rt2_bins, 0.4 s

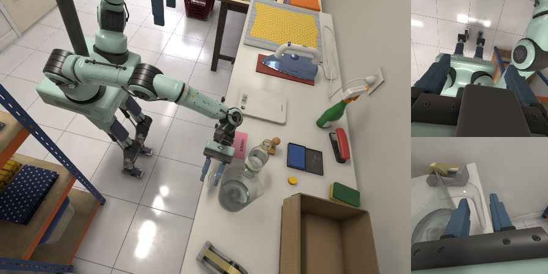R 543 -388 89, -9 -94 -34, -100 9 0, 35. L 294 -47 406, 0 0 -100, 0 -100 0, 94. Camera 526 -671 769, -4 54 -84, 97 23 10

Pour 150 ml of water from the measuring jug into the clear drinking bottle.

0 128 127 128 128 128 128 255 128 128 128 128 128 128 0
